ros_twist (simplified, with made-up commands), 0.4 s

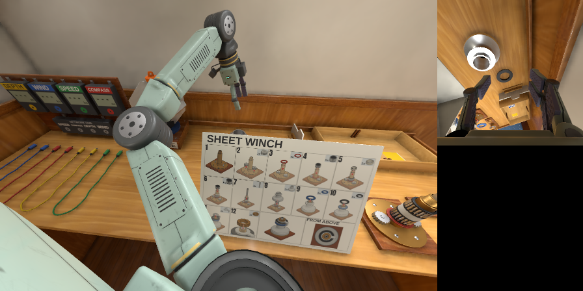R 778 197 1079, 25 -25 -93, 96 14 23, 75. Base. Camera 232 36 1339, 67 31 -67, 42 -91 0

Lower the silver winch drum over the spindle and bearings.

twist: {linear: {x: -0.067, y: -0.029, z: -0.073}, angular: {x: -0.01, y: 0.23, z: -0.06}}
gripper: {position: 0.075}
cmd_vel: {linear: {x: 0.000, y: 0.000}, angular: {z: 0.000}}
